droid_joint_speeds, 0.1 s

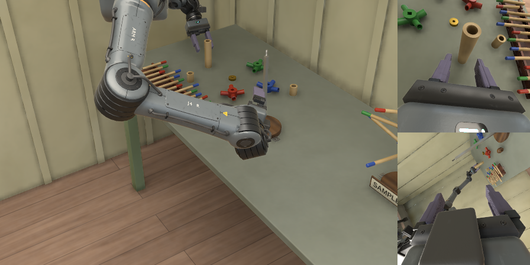R joints -35 72 7 105 -47 57 125, 309 -307 332, 11 98 -18, -33 -13 -93, 94. L joints 9 63 -100 37 54 66 -112, 199 551 72, 28 -73 -62, -93 -36 0, 52. Torso joints 538. Base. Camera 167 -1527 1156, 0 80 -59, 100 -2 -3

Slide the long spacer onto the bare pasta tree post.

[0.01, -0.01, -0.01, 0.01, 0.00, -0.01, 0.00, 0.00, 0.09, -0.10, -0.16, -0.01, -0.02, -0.13, -0.02, 0.45, 0.000, 0.000, 0.000, 0.00]
